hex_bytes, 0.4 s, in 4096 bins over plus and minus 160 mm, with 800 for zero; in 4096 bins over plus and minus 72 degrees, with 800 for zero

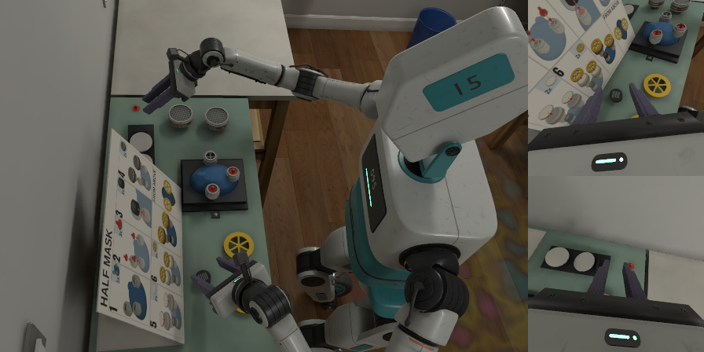R -201 1053 951, -68 73 -13, -18 0 98, 32. L 7 1048 444, -45 71 54, 76 -1 65, 62. Camera 1975, 11 82 57, 99 -13 0

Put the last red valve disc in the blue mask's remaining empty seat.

848A269A77C981B84DBF579B7EC8F683F7B87CC833
